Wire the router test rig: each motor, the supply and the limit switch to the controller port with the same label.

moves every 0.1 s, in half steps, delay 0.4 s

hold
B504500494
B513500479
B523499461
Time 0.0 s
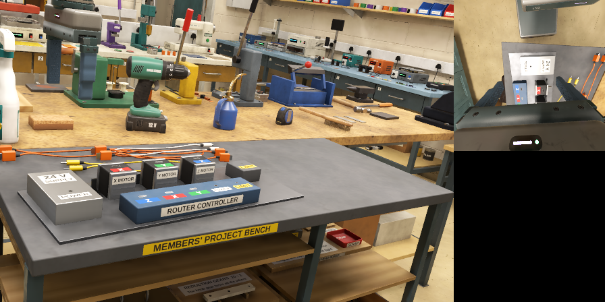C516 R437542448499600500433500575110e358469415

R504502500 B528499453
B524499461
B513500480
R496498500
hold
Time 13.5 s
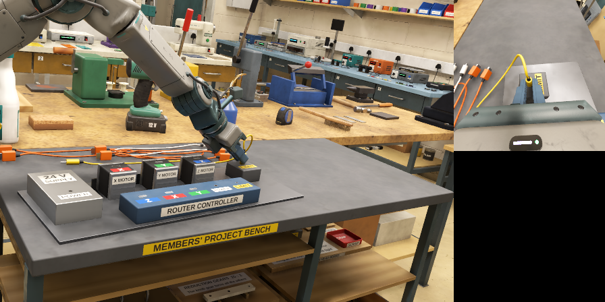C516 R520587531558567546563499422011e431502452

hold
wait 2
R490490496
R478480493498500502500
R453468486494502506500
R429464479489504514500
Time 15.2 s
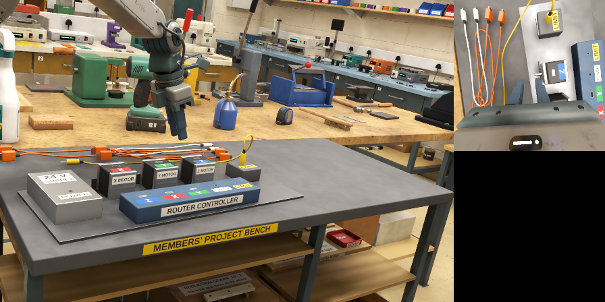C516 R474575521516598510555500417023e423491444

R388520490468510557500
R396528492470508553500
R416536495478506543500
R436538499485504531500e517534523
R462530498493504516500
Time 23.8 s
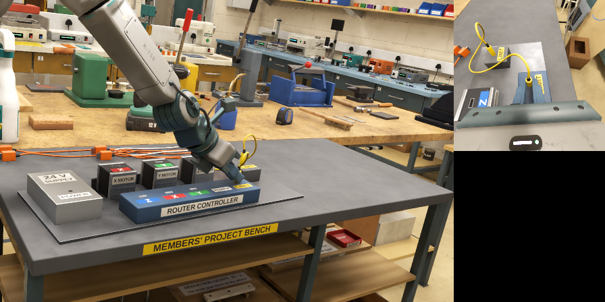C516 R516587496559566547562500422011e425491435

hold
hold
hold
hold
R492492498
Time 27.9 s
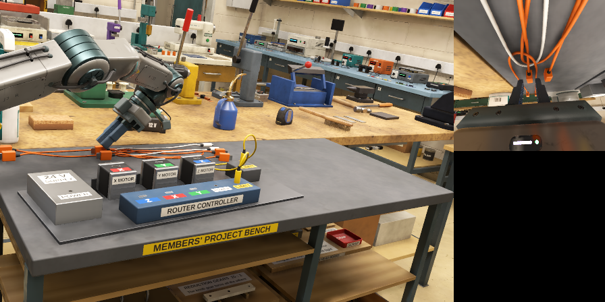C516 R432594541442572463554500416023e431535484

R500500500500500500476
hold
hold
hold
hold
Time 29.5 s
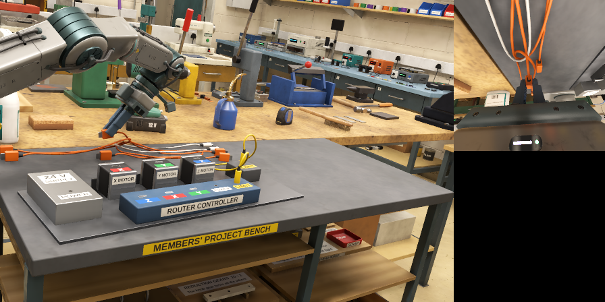C516 R438580538454584470555500416012e429516474

R583478461534496449500
R583482461536496451500
R583488463536494451500
R583494463536496451500
R581500463536496451500
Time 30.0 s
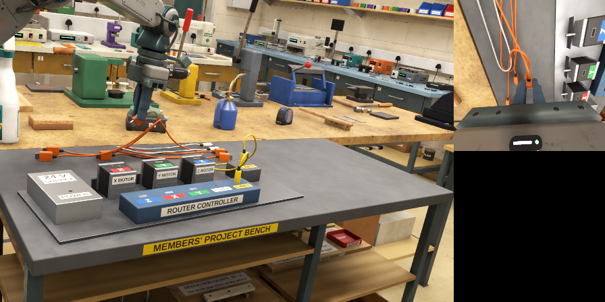C516 R460569528499600499558499419012e419491449

R579508463536496453500
R567518467531496463500
R551526474521496473500
R533530485513498483500
R518528491508500492500
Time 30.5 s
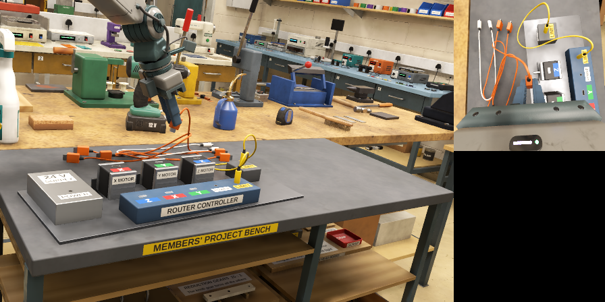C516 R482568517543585531561498421012e408480435

R510520496502500496500
R504512498
R500506500
hold
hold
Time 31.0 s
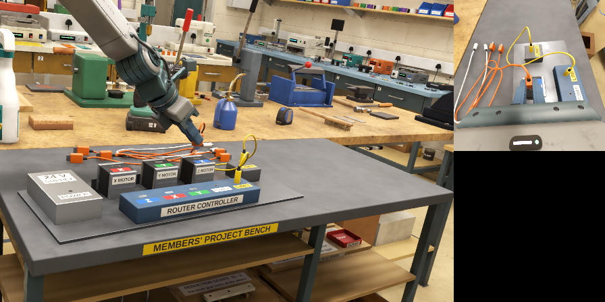C516 R492575511556570544563499422012e405480443

hold
R502502500
R502506500502500502500
R500510502
R500512500
R500510500
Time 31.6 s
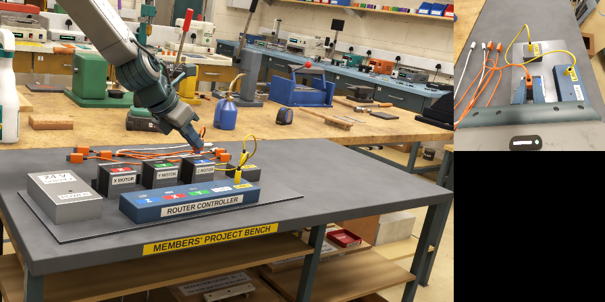C516 R493576511557570544563498422012e404480444

R500510500
R500510500
R500512500
R500514500
R500518500
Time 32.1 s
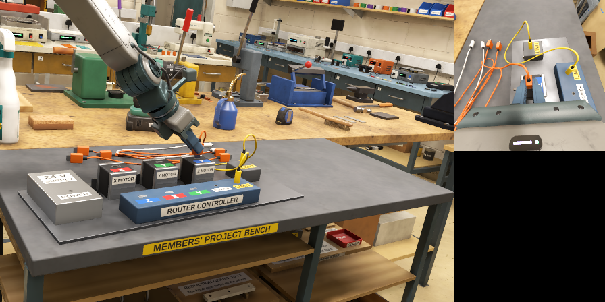C516 R493579511556570545563500422012e405481447

R500520500
R500524502
R500528502
R500528502
R500526500
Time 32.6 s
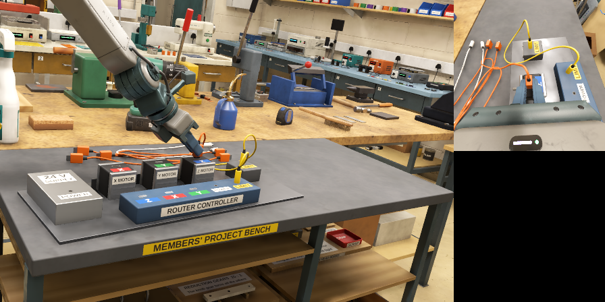C516 R493580511557569545563500422012e404482449

hold
R500526502
hold
hold
R500524502
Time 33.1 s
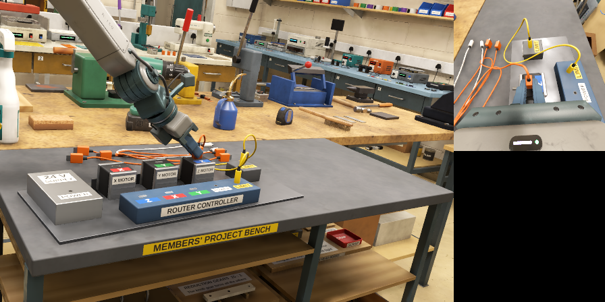C516 R493581511557568545563500422012e404482451

R500520502
R500512502
R500506500
R500502500
R500498500
hold
R500498500500500500512
hold
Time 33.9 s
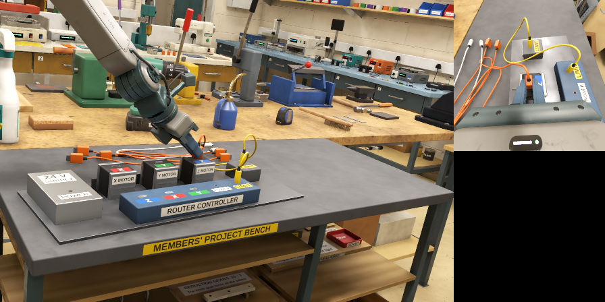C516 R493581511556570545563499422012e404482449

hold
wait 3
R494492498500502500500
R484484497
R468474493496508506500
R456468492492516512500
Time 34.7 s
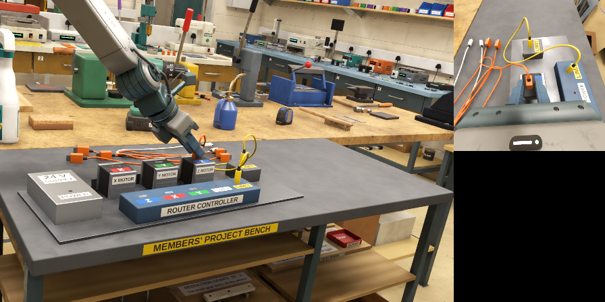C516 R493581511556570544563499422024e405482449

R444466492489524520500e476482461
R432474497483530529500
R428486503480532539500
R426494507480532547500
R424502511480526551500
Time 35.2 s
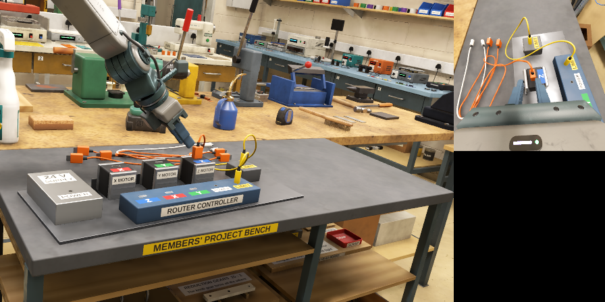C516 R483574510554577534553500415024e399477441

R422506513480520555500
R421510517482514557500
R421512519484508559500
R421514519482502559500
R423518519482496559500
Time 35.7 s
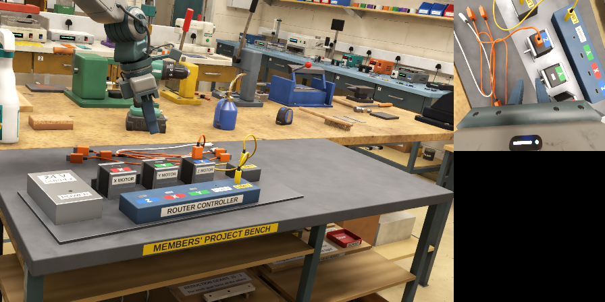C516 R462572512522597507529500404024e402479443

R427522521482490559500
R429526521482486559500
R433532519482486553500
R439538516484486547500
R452540512487488537500
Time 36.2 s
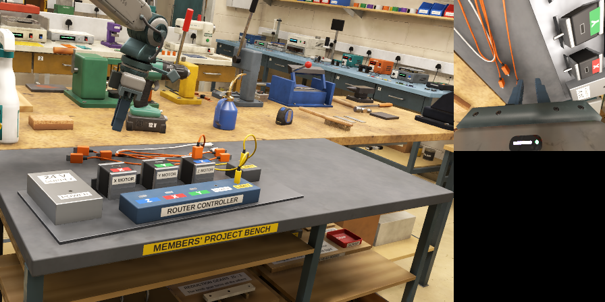C516 R441575517469594490530500405024e416490452

R466538509491492524500
R480528505494496512500
R492518502
R498510502
hold
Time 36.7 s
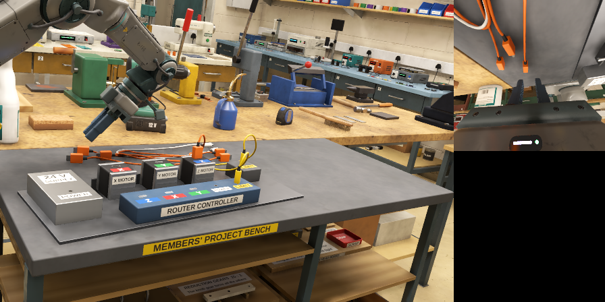C516 R427585521438573472541501409024e428507464

hold
hold
R498506498500504500500
R494516496500508500500
R490526494500512500500
R488534496500516500500
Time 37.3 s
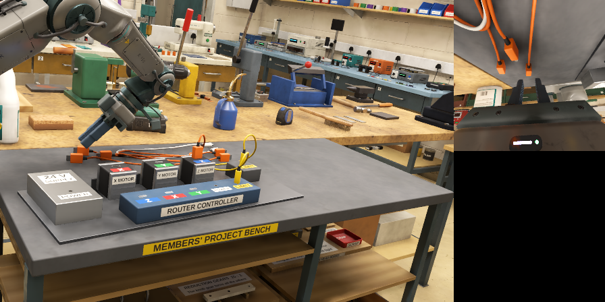C516 R425587521437572472541500409024e429509465

R490534496500512500500
R492528496500508500500
R496518498
R498510500
R500504500
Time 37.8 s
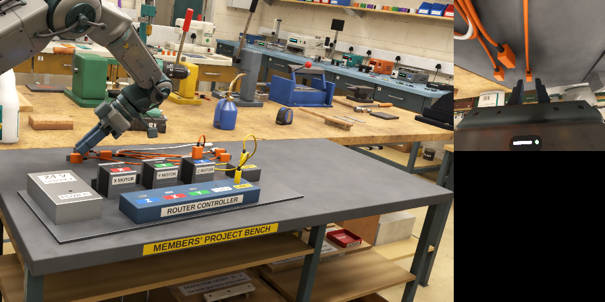C516 R423594520434572478532500405024e431509463

hold
R500500500500500500476
R500500500
hold
hold
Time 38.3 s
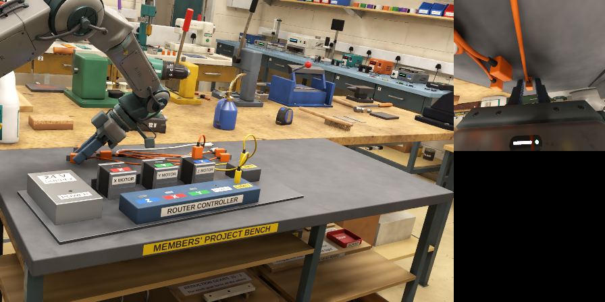C516 R422597520434572479530500405024e431509463

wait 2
R502488498
R508474496500498496500
R520454487504496488500
R533438479507494480500
R555432466513492467500
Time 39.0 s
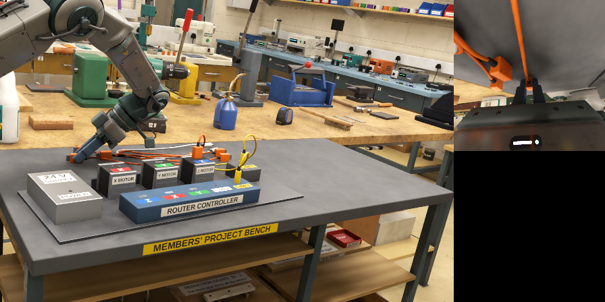C516 R422596520434572479530500405012e431509463

R572434457516490455500
R582446451520486449500
R588460448522484445500
R594472448524486443500
R594476448526486445500
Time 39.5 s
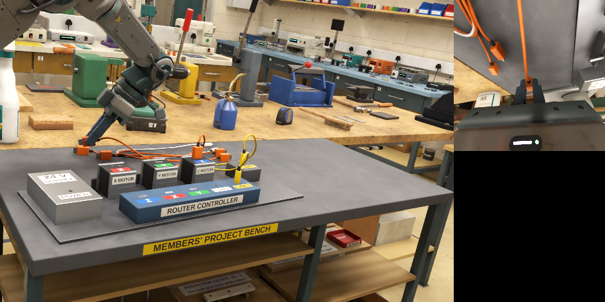C516 R434581513455588483536500407012e421494453

R594482446528484445500
R594488446528486445500
R594494448530486447500
R592498450532486449500
R586502453530486453500
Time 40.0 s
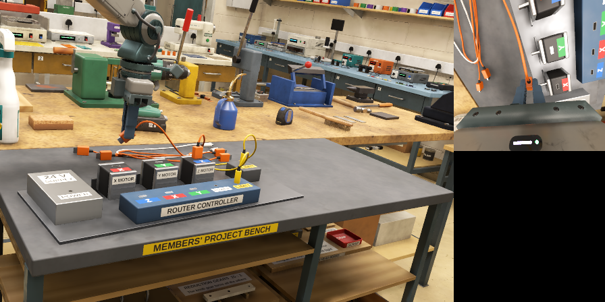C516 R459573499506600504549500413012e404478436

R578506455528488457500
R570516459527492463500
R563524463523492471500
R545530474515494479500
R527532483508496490500e534514503
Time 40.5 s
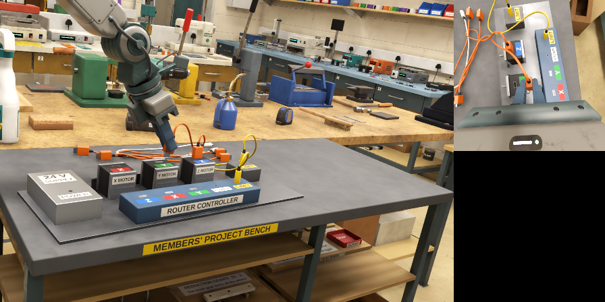C516 R483573486547582533559498420012e398475424

R514526493504498496500
R506516498
R500508498
hold
R500500500
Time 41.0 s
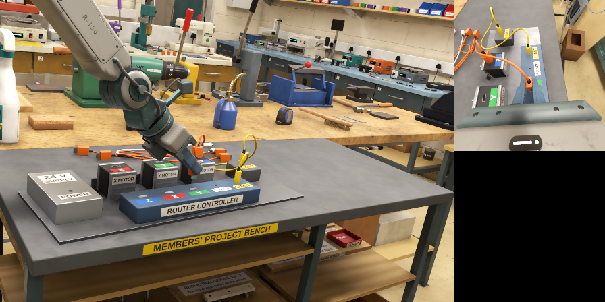C516 R494581479557569545563498422012e408479419

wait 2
R500502500
R500506500502500500500
R500510500e503502514
R500510500
R500510502
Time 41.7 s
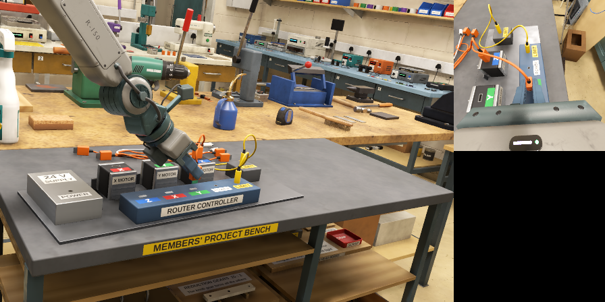C516 R494582479557569545563498422012e409479420

R500510500
R500510498
R500510500e501502516
R500512500
R500514500
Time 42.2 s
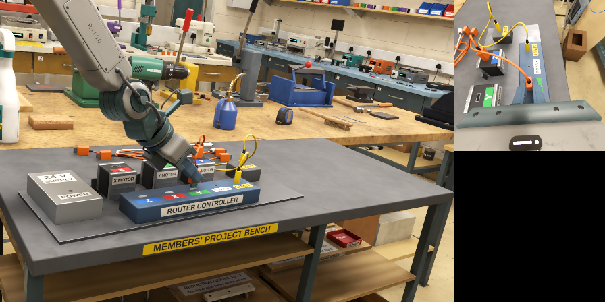C516 R495584479557568545563499422012e410480422

R500518500
R502520500e509504516
R502522500e509506520
R502526500
R502526500
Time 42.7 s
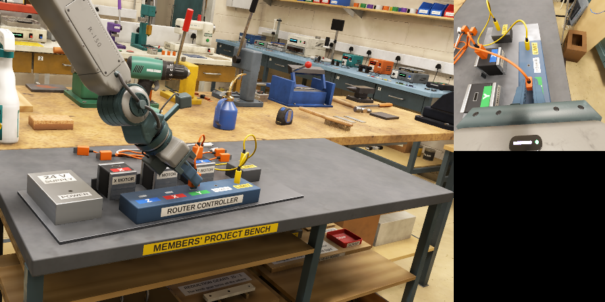C516 R494586479558567546563499422012e410480425

R502526500
R502528500e511508518
hold
hold
hold
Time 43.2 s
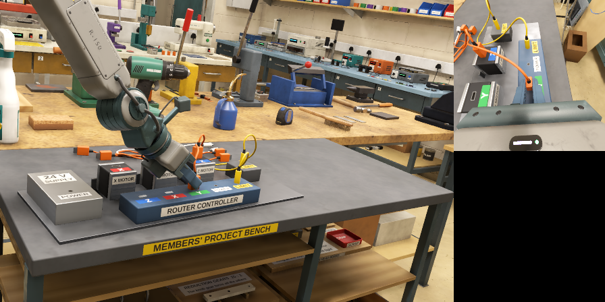C516 R494587479558567546563499422012e410480427

R502524502
R502520502
R502514502e502502512
R502506500
R502502500
R500500500
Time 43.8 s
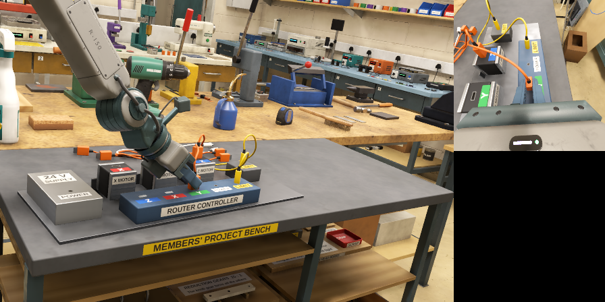C516 R494587479558567546563499422012e410480429

R500498500
R500498500500500500512
hold
hold
hold
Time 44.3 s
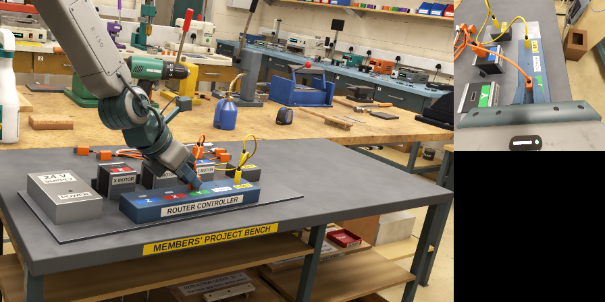C516 R494587479557568545563499422012e409480429

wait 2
R494492500
R484484503500502502500
R468472507496510506500
R453464516492518512500
R437464533489526520500
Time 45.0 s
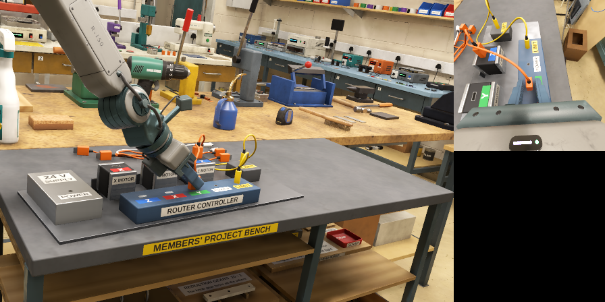C516 R494587479557568545563499422024e408479429

R430468543483532529500
R428478551482536539500
R428486553482538545500
R424494561482534551500
R423498567484528555500
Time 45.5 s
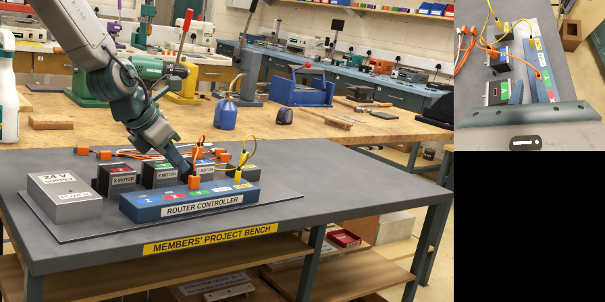C516 R483578483555577531550500413024e394474430

R419502571486520559500
R417504575488514561500
R417506579488508561500
R419508581490504562500
R421512581490498562500
